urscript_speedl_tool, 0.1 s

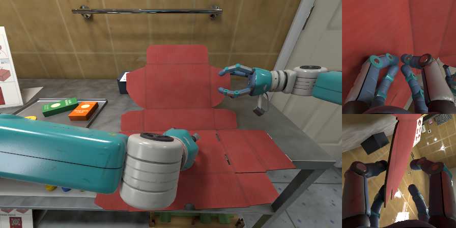R 161 171 423, -96 12 24, -19 -95 -26, 50, tips 0 -31 123, 32 0 123, 0 32 124, -34 0 124. L 37 278 266, 28 60 75, -53 -56 64, 10, tips 0 13 123, 9 0 122, 0 -10 122, -13 0 123. Base. Head 0 34. Camera 1056, 0 56 83, 100 0 0

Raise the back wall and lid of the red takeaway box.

speedl(in_tool([0.069, 0.076, -0.030, 0.02, 0.38, -0.83]), a=5) # right
rq_move(153) # right
set_thumb([0.000, 0.000, 0.000]) # right
set_index([0.000, 0.000, 0.000]) # right
set_middle([0.000, 0.000, 0.000]) # right
set_ring([0.000, 0.000, 0.000]) # right
speedl(in_tool([0.000, 0.000, 0.000, 0.00, 0.00, 0.00]), a=5) # left
rq_move(194) # left
set_thumb([0.000, 0.000, 0.000]) # left
set_index([0.000, 0.000, 0.000]) # left
set_middle([0.000, 0.000, 0.000]) # left
set_ring([0.000, 0.000, 0.000]) # left
set_base([0.000, 0.000, 0.00])
set_head([0.00, 0.00])
